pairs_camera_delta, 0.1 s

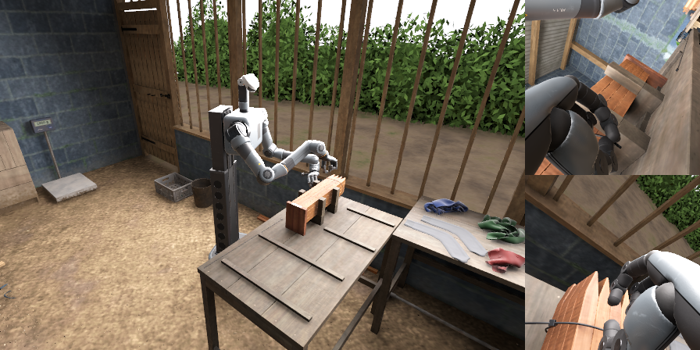R 416 -16 1872, 11 93 35, 83 -28 49, 7, tips 17 30 108, 25 62 109, 6 44 74, -13 40 66. L 335 90 1990, 8 93 -37, 35 32 88, 0, tips 13 -43 107, 24 -48 108, 6 -45 63, -14 -43 56. Base. Camera 1815, 0 -90 -44

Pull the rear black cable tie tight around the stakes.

R: position x=+0 y=+0 z=+0 thumb thumb_x=+0 thumb_y=+0 thumb_z=+0 index index_x=+0 index_y=+0 index_z=+0 middle middle_x=+0 middle_y=-1 middle_z=+0 ring ring_x=+0 ring_y=+1 ring_z=+0 | L: position x=-3 y=+3 z=+4 thumb thumb_x=+5 thumb_y=-6 thumb_z=-3 index index_x=-1 index_y=+7 index_z=-5 middle middle_x=+0 middle_y=+0 middle_z=+0 ring ring_x=+0 ring_y=+0 ring_z=+0 | base forward=+0 left=+0 turn_left=+0.0
